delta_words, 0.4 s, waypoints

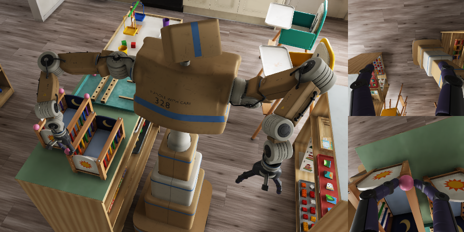R -478 1241 825, 0 100 0, -85 0 53, 25, tips 0 -21 145, 0 21 146. L 345 983 517, 0 100 0, -96 0 27, 126, tips 0 75 146, 0 -74 147. Base. Camera 1439, 3 76 65, 100 -4 0

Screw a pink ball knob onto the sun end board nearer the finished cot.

R up 1 away 1 tipaway 0 close 15t500515495i500477492 L right 0 tipaway 0 B500500501
